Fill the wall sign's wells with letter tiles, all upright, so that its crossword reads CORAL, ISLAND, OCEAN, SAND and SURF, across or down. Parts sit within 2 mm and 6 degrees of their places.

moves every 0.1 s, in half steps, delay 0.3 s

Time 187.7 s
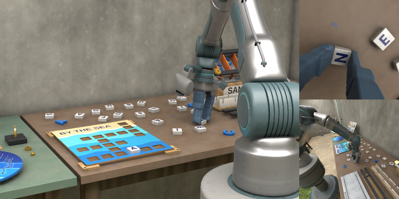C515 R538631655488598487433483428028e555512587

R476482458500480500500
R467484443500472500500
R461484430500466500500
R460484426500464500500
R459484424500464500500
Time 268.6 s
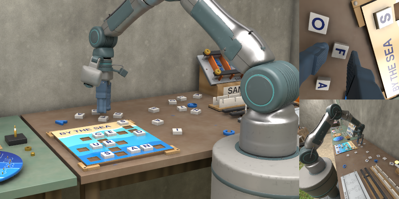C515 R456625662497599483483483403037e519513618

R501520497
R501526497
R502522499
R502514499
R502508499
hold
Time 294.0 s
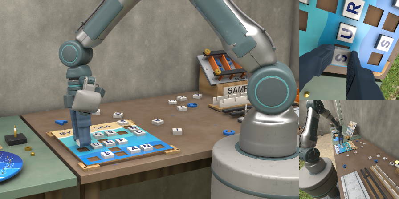C515 R451625584508598485547483413028e515499579

R502508499
R502508499
R503506501
R503504501
hold
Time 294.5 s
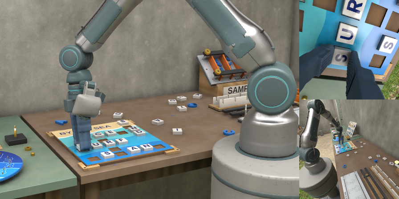C515 R451629583508598484547482414028e514500580

hold
hold
R502496499500500500510
R502496499500500500504
hold
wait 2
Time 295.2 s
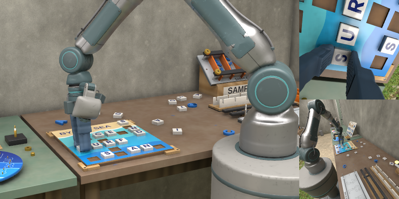C515 R451629583508598484547482414034e513500580

hold
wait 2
R504482500
R503470503
R499472513500502500500
R496482530500506500505
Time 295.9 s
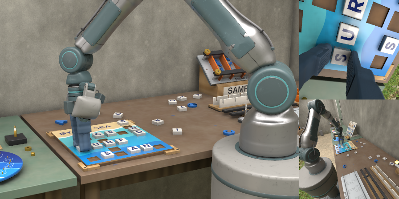C515 R451629584508598484547482414032e513501580

R491484554500512500500
R488480575500516500500
R486482589500520500500
R483486597500522500500
R481490602500522500500
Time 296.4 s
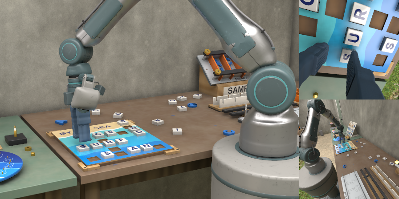C515 R449623592507598483542482411037e516500585

R481494604502522499500
R481496604503522501500
R481498602503522501500
R481500604503522501500
R481502604502522499500
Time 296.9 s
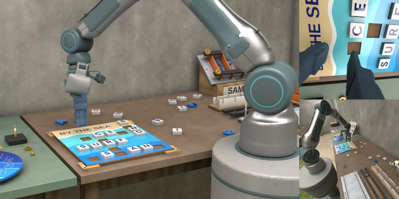C515 R444621619504598482522481404037e513506598

R483506603502522499500
R482508601503522501500
R483508597503520501500
R484508590501520502500
R486508578501516502500
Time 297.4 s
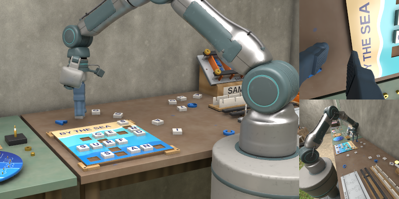C515 R439622647501598482502482402037e509519613

R490506563503514501500
R493502540
R498500520500504500500
R501498506500502500500
hold
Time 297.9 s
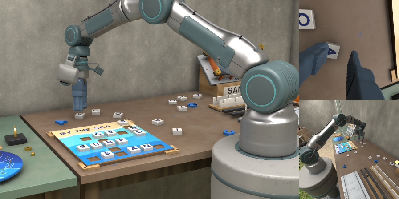C515 R435625669498598483487483402037e507533623

hold
R502498499
hold
R502504499
R501514497
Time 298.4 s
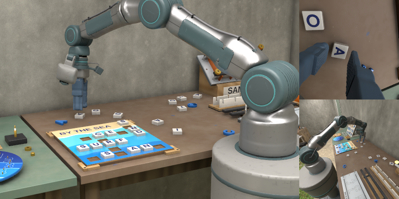C515 R434625670498598483486482403037e507534624

R501522497
R502522499
R504518498
R504512498
hold
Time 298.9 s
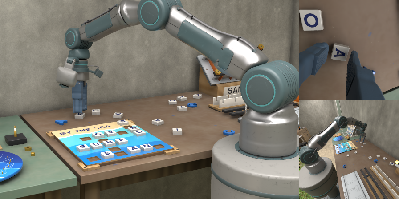C515 R434629670498598483486483403037e506536624

hold
R502498499501500502463
hold
hold
hold
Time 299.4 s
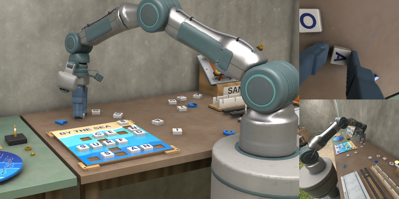C515 R434631670498598483486483403037e506536625

hold
hold
R502482499
R504468498500502500500
R508468492500510500500
R513476484500520500500
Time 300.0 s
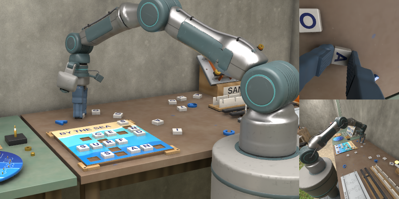C515 R434630670497598483486483403028e506536624

R519482474500538500500
R526482465500554500500
R532482458500566500500
R535480455500572500500
R538482456500574500500
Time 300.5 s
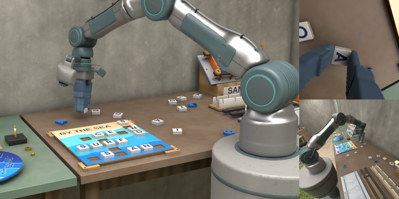C515 R437625665493598484460483410028e511524620

R539484455499576498500
R540486457499576498500
R542488456500576500500
R543490458500576500500
R545494457499576498500
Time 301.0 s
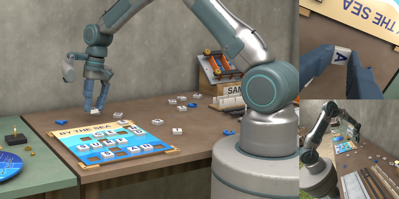C515 R446621654485598491414483451028e519509612

R545498459499576498500
R547502458501576497500
R547502458502576499500
R549504457500574500500
R547506458499572498500
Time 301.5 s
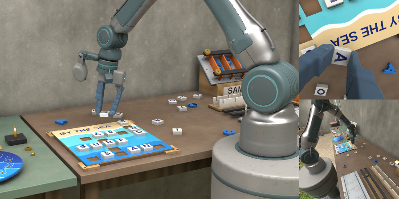C515 R459621642483598505405483526028e529495599

R546510461499568498500
R540512466500560500500
R534512472500548500500
R523510482499532498500
R513504490499518498500
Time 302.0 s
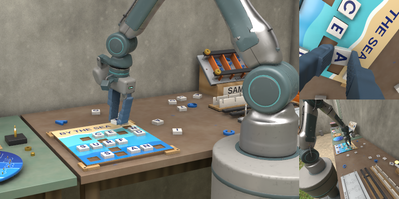C515 R470623631489598514439482578028e534490591

R508500494
hold
R502498499
hold
hold
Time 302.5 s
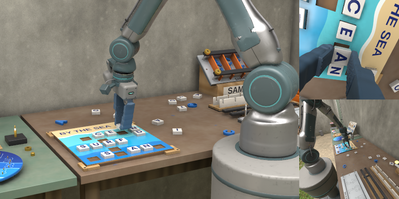C515 R473625628492599515452483586028e533490590

R502502499503500501500
R502508499
R502510499503500501500
R502510499
R502510499
R503510501
R503506501
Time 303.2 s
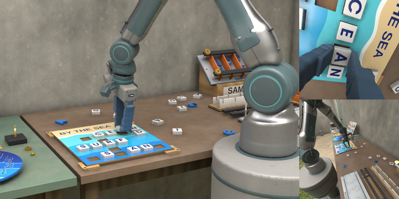C515 R473627628492598517453481586028e532490590

R502504499
hold
hold
hold
R502496499500500500510
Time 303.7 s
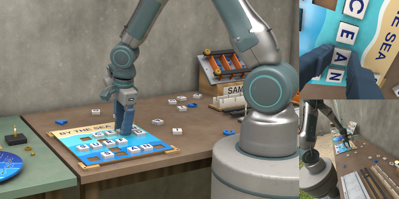C515 R473630628492598517452481586028e531491591

R502496499500500500504
hold
hold
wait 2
R503484501
R503472503
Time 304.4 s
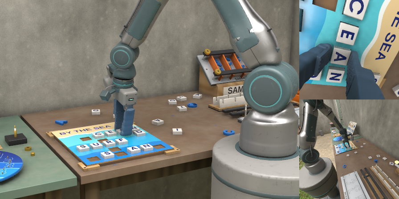C515 R473629628492598517452481586032e531491590

R507472512500496500500
R515482524500488500505
R522486545500480500500
R529482562500474500500
R534484575500468500500
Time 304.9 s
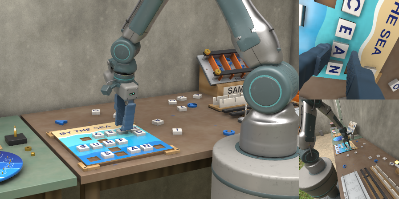C515 R475625631491598516449481584032e534489590

R538488579500464500500
R541492580500464500500
R542492582500464500500
R540492583500462500500
R539494581500462500500
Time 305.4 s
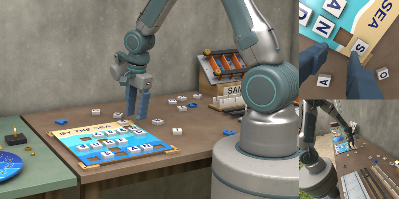C515 R484622651487598512427482566037e541489599

R541496580500464500500
R541498580502464499500
R541498580502462499500
R541498580502462499500
R541500580500464500500
